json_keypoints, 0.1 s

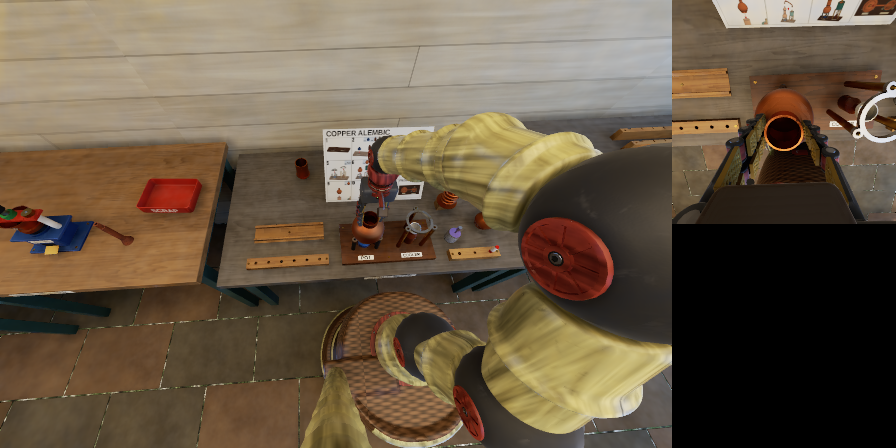R 406 51 212, 1 1 -100, 0 -100 -1, 53. Base. Camera 38 187 872, 47 -3 -88, -6 -100 0
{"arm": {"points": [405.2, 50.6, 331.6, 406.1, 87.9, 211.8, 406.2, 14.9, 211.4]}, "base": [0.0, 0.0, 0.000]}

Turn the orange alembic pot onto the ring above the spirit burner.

{"arm": {"points": [405.2, 51.1, 330.3, 406.0, 95.1, 210.4, 406.0, 8.0, 210.1]}, "base": [-0.1, 0.0, 0.000]}
